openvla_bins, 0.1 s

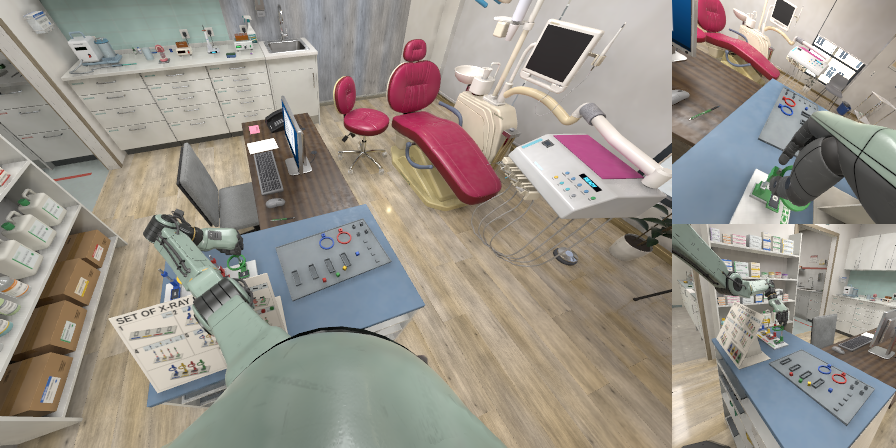R -388 95 903, -4 53 85, 96 -22 18, 12, tips 20 33 149, 21 76 151, 8 53 84, -14 49 76. Base. Camera 917, 0 -64 -77

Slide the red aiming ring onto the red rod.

133 122 124 129 128 128 38 128 128 128 128 128 128 128 128 129 128 128 128 128 128 128
